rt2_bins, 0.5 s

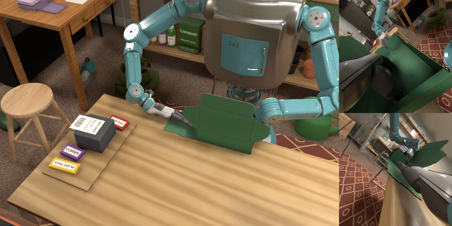R 463 -184 677, 4 44 -90, 8 89 44, 28, tips 55 104 74, 26 141 100, 4 153 102. L 475 76 732, 1 -1 -100, -7 100 -1, 76, tips 15 -1 124, 21 -92 125, 4 -91 125. Base. Camera 1398 247 1728, -66 -32 -68, -42 91 -2

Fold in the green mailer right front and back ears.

0 148 181 127 128 128 132 179 128 128 128 128 128 128 128 128 128 128 128 128 128 128 128 59 128 128 128 128 128 128 128 128 128 128 128 128
